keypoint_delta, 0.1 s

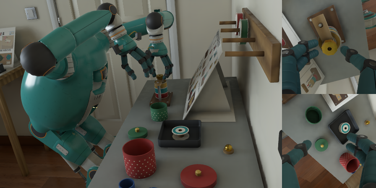R -41 315 965, 37 92 -10, 64 -33 -70, 71, tips 0 -45 145, 12 44 147, -12 43 147. L 35 405 1197, 0 100 -1, -78 0 62, 44, tips 0 32 145, 12 -29 146, -12 -29 146. Base. Camera 1287, -5 38 93, 99 12 0

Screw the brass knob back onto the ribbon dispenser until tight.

R500500500497501503503498497t500500500i500500500m500500500 L500492500504500497496500503t500499500i500499500m500500500 B500500500
